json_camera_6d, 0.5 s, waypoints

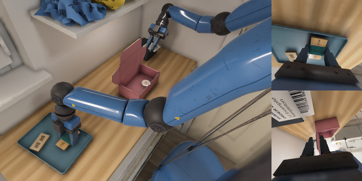R 79 -239 967, -45 89 5, 83 44 -34, 24. L -269 186 694, -16 79 59, 87 39 -29, 51. Base. Camera 674, 6 -68 -73
{"right": {"position": [0.079, -0.239, 0.967], "rotation": [0.326, 0.115, 0.938, 0.831, 0.438, -0.342], "gripper": 0.024}, "left": {"position": [-0.269, 0.186, 0.694], "rotation": [0.465, -0.469, 0.751, 0.871, 0.392, -0.294], "gripper": 0.051}, "base": [0.000, 0.000, 0.000]}

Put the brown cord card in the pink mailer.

{"right": {"position": [0.079, -0.239, 0.967], "rotation": [0.326, 0.115, 0.938, 0.831, 0.438, -0.342], "gripper": 0.023}, "left": {"position": [-0.216, 0.113, 0.667], "rotation": [0.752, -0.276, 0.598, 0.622, 0.598, -0.505], "gripper": 0.048}, "base": [0.000, 0.000, 0.000]}
